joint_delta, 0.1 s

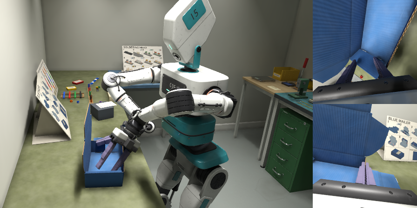R joints 89 5 -136 122 26 -117 150, 458 -139 877, 89 -32 -32, -33 -94 2, 2. L joints 108 20 -124 119 51 -71 24, 504 98 889, 63 8 -78, -78 -2 -63, 67. Torso joints 343. Base. Camera 820 1014 1564, -47 -80 -36, -87 48 6

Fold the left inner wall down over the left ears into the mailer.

R496502500491514518488498 L486455517465528455537500 B500500500
